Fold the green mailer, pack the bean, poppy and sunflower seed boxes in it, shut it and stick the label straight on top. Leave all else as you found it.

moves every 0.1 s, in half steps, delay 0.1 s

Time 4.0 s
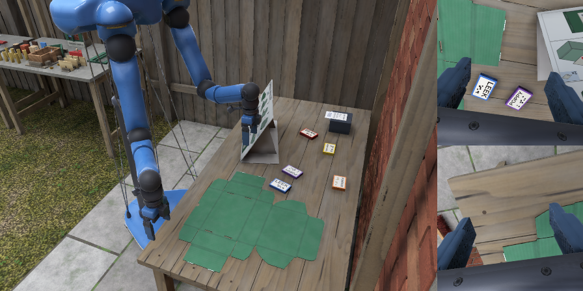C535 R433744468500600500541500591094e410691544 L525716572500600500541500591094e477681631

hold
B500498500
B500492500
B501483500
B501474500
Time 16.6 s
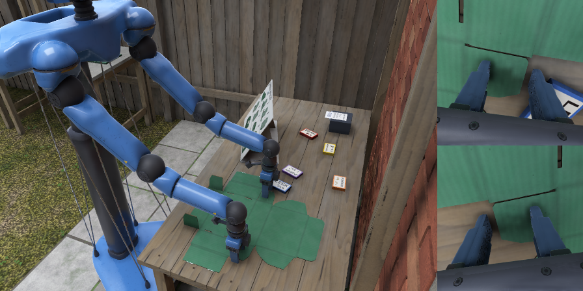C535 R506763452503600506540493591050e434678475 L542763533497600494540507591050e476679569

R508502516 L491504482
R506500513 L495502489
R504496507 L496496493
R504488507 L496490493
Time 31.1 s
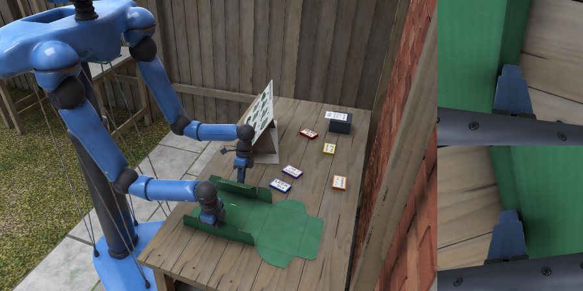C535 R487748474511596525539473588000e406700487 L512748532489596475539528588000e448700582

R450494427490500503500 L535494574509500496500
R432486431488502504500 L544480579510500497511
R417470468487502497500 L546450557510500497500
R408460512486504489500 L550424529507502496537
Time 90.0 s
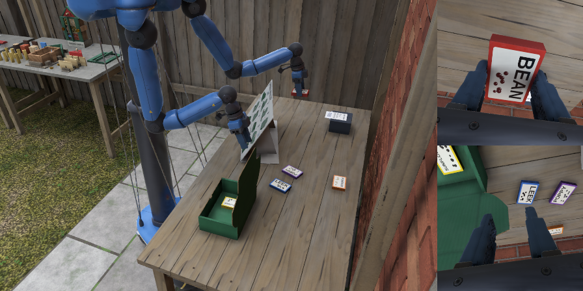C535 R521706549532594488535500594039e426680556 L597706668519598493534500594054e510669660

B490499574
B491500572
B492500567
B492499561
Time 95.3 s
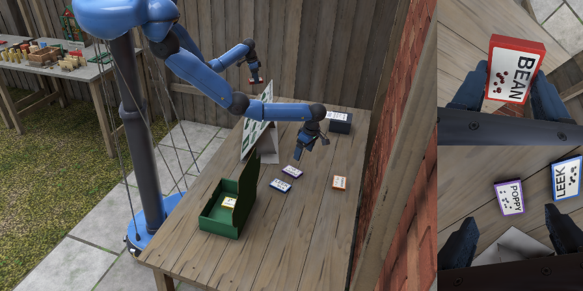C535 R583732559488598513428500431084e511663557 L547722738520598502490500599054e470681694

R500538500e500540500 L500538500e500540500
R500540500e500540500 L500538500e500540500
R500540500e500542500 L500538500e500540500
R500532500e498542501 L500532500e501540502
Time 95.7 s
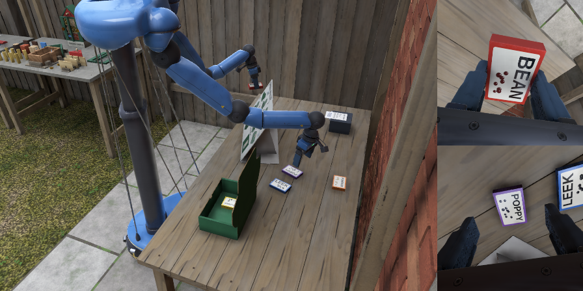C535 R583741559488598513428500431084e511672557 L547730738521598502490500599054e470690694

R500518500e498536501 L498520501e503532501
hold
R497500499
hold
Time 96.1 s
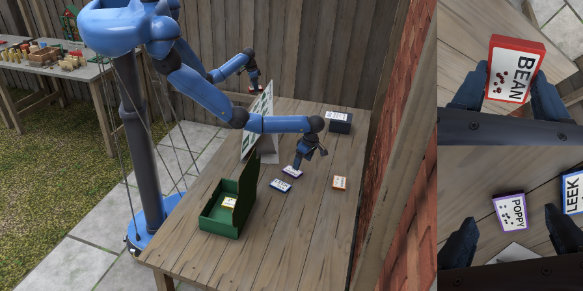C535 R583744559488598513428500431084e511679558 L547734738521598502490500599054e470697694

hold
hold
R494514510498500501497
R486528521
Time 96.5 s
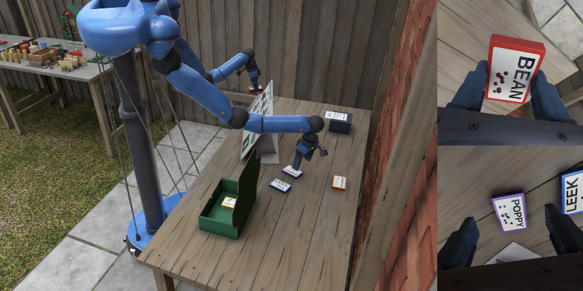C535 R583744559488598513428500431084e510679557 L547734738521598502490500599054e470697694

R478538529
R478546531499500498497
R479556526499500498497
R487558518
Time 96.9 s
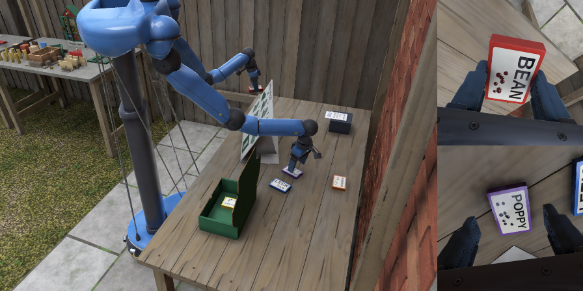C535 R578754565488599512428500431078e507683560 L547734738521598502490500599054e470697694

R494544510500500500497
R497526504
hold
hold
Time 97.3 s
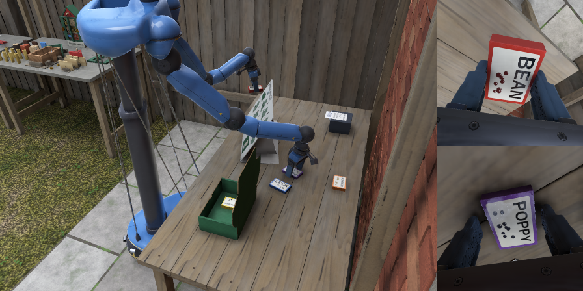C535 R577763567488599512428499431075e507683562 L547734738521598502490500599054e470697694

R497500499500500500497
hold
R500500500500500500497
hold
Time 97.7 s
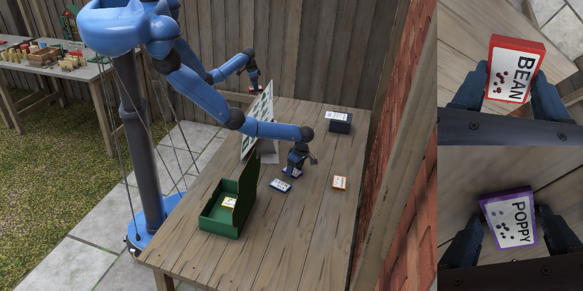C535 R577763567488599512428499431069e507683562 L547734738521598502490500599054e470697694

R500498500500500500497
hold
R500500500500500500497
hold
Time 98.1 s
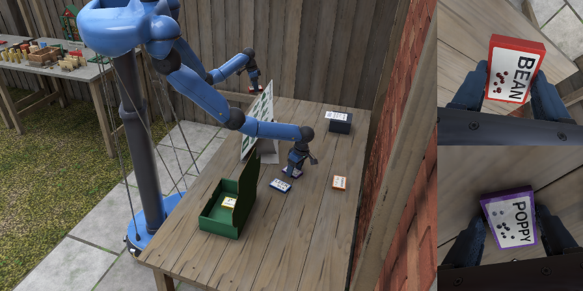C535 R577763567488599512428499431063e507683562 L547734738521598502490500599054e470697694

R500500500500500500497
hold
R499498498500500500497
hold
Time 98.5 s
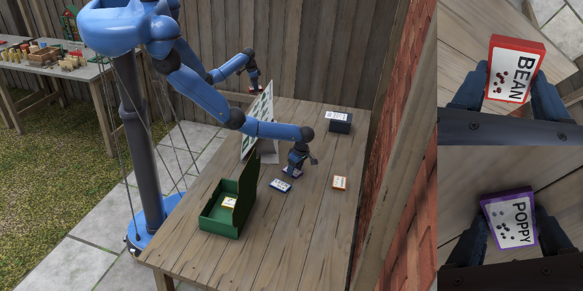C535 R577763567488599512428499431057e507683562 L547734738521598502490500599054e470697694

R498500501500500500497
hold
R500500500500500500497
hold
hold
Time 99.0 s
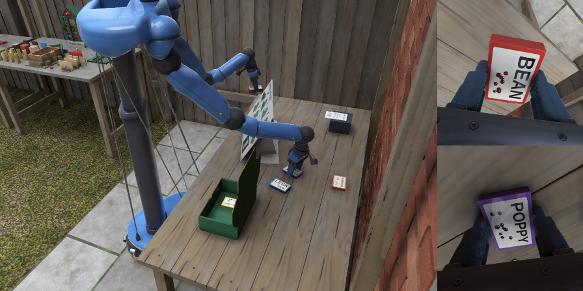C535 R577763567488599512428499431054e507683562 L547734738521598502490500599054e470697694

hold
R501470497500500500497 L479490481500500491500
R504436498502502499500 L456478461502500481500
R508408503504514494500 L434470448503500474500
R513392507507528487500 L421464436503500470500
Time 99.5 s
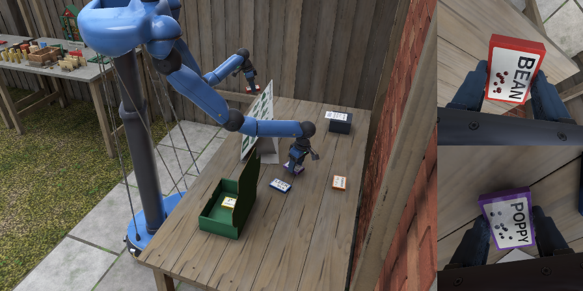C535 R578753567489599513426500432054e505684561 L541731732530595503490500599054e463701690

R513402513512542483500 L417462432503500465500
R513418518513552482500 L421464434504502467500
R510430515513556482500 L437472449503502474500
R504436512513558482500 L458480465500500482500
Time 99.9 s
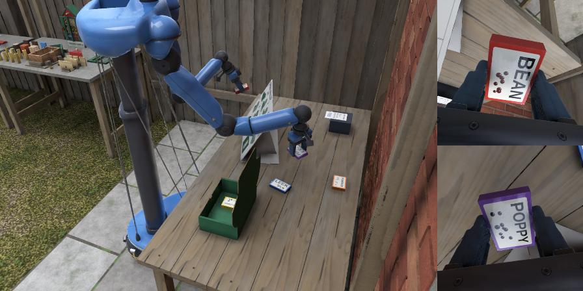C535 R581733570508597521409516461054e498690561 L523723718552585505490500600054e438708673

R494444505513558485500 L480490483500500491500
R482450500513560485500
R470456493512560488500
R456464488509560491500 L500500500
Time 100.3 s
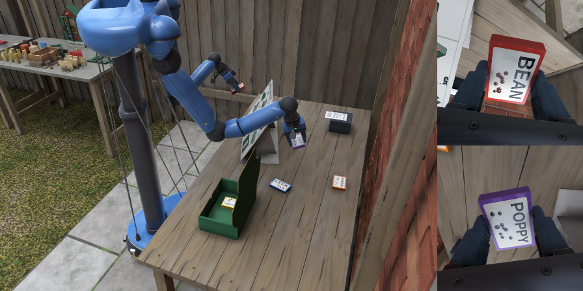C535 R578721570530593521405529507054e488696561 L519721715557582506490500600054e429708667

R443472484508560494500
R429480479508560494500
R415490477506560495500
R403502479505560497500
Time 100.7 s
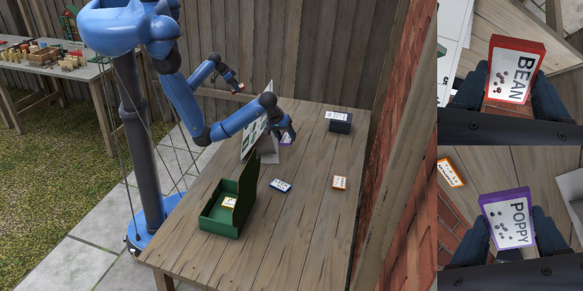C535 R564715566543590510420533551054e473703562 L519721715557582506490500600054e429708667

R392512484506558499500
R386518494506556499500
R385522510509552496500
R389524528513546494500
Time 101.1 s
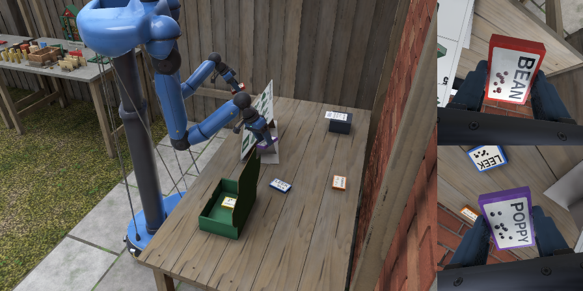C535 R540717564546589494451531581054e449708563 L519721715557582506490500600054e429708667

R403522552519540493500
R420518578524536490500
R442512600532528488500
R464506612536522487500
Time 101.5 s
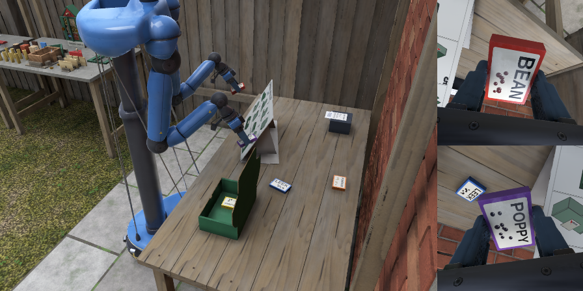C535 R520721578550586493480519596054e425706556 L519721715557582506490500600054e429708667

R480500595530514489500
R491498567523508493500
R496500538
R500500513504500500500
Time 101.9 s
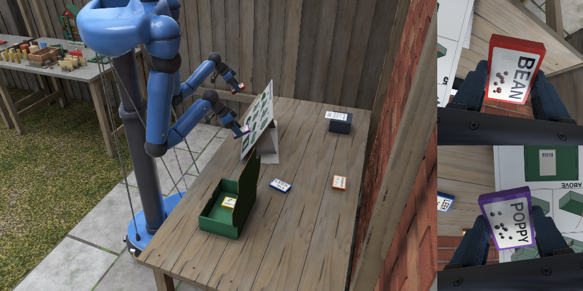C535 R516721596557582505490501600054e424704547 L519721715557582506490500600054e429708667

hold
R500500500
hold
B498496496
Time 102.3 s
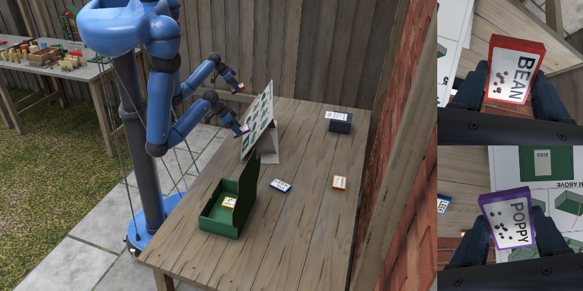C535 R516721597557582506490500600054e425705547 L519721715557582506490500600054e429708667

B495490489
B491484480
B487478473
B484472466
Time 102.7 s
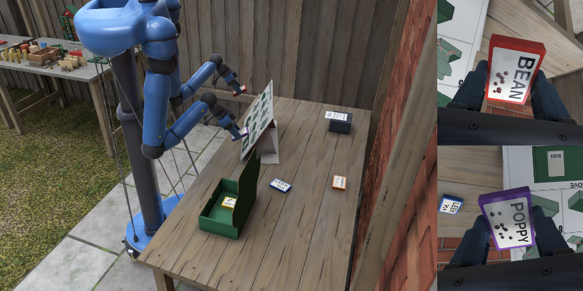C535 R513722588557582503495500600054e421705543 L522722706557582503495500600054e429708662

B481467460
B479463455
B477460452
B476459449
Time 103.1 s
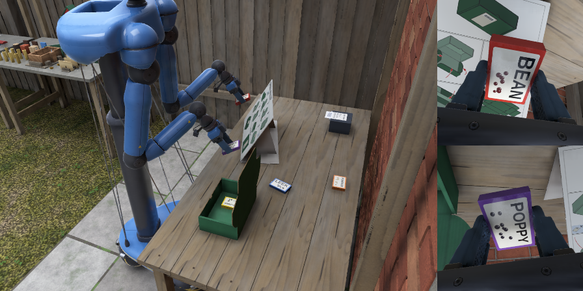C535 R501722560557582496507500600054e405705529 L525722675557582496508500600054e428708646

B475458447
B475457447
B475458449
B476460451
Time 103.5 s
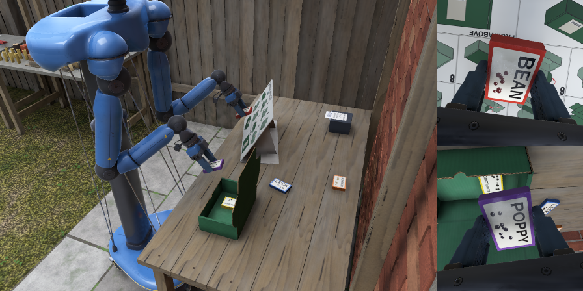C535 R481722527555582487523500597054e382705512 L523721637556582487524500597054e423708624

B478463454
B480466458
B483471464
B487477470
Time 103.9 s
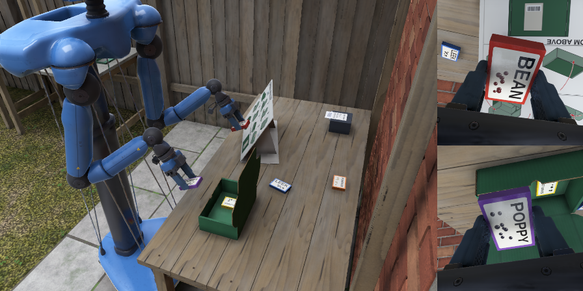C535 R459722502553582479537500593054e359705501 L517721606553582479537500593054e416708606

B491482478
B494488486
B497495494
hold
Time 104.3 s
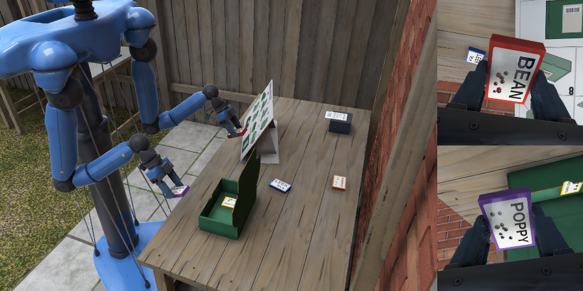C535 R449722493552582476542500591054e347705497 L513721592552582476542500591054e411708598

hold
hold
hold
hold
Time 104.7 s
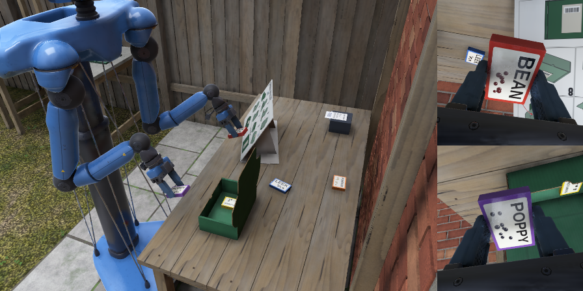C535 R450722494551582476542500591054e347705497 L514722593552582476542500591054e411708598

hold
hold
hold
R524508499503498505500
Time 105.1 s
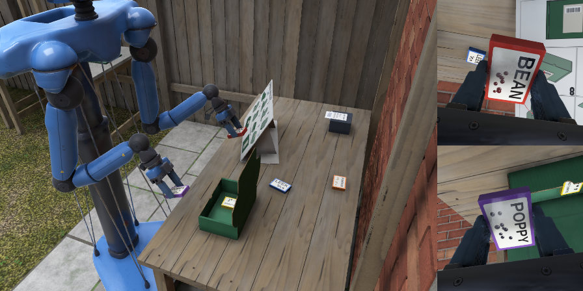C535 R450722493552582476542500591054e347705497 L513721593552582476543500591054e411708597

R550516497504496512500
R572524496506496517500
R587530495508496521500
R591530495508494521500
